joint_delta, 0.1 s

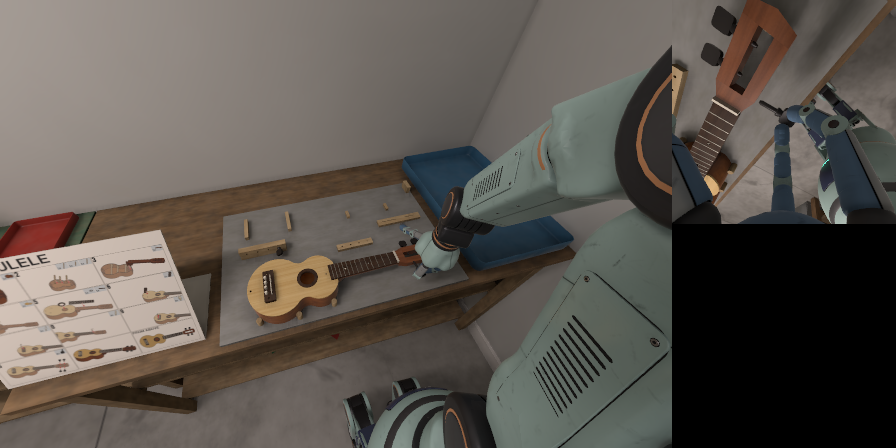R joints 21 3 138 13 26 143, 299 -108 101, 11 0 -99, -99 -8 -11, 82, tips 0 -119 121, 13 5 148, -14 5 148. Torso joints 263. Base. Camera 47 190 667, 62 -16 -77, -26 -97 0

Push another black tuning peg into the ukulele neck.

R504527509512463522485t500500500i491498496m509498497
